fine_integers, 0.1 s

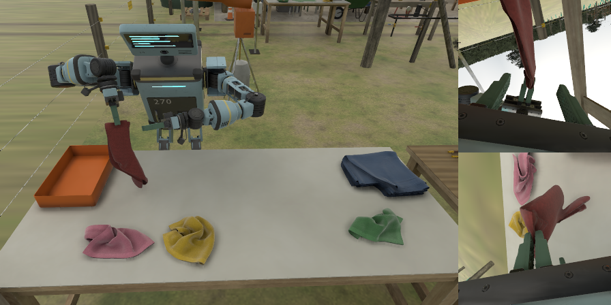R 582 -153 373, 47 18 -86, -80 -32 -51, 5. L 568 -51 334, 37 -93 3, 81 34 49, 75. Base. Camera 1580 203 931, -81 6 -58, 7 100 1
58212,-15287,37268,-22117,15110,-4207,496,56779,-5068,33447,11788,10318,-5387,7493,0,0,0

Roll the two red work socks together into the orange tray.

58013,-14836,37222,-22091,15116,-4213,0,56777,-5067,33449,11796,10317,-5391,7493,-4,13,0
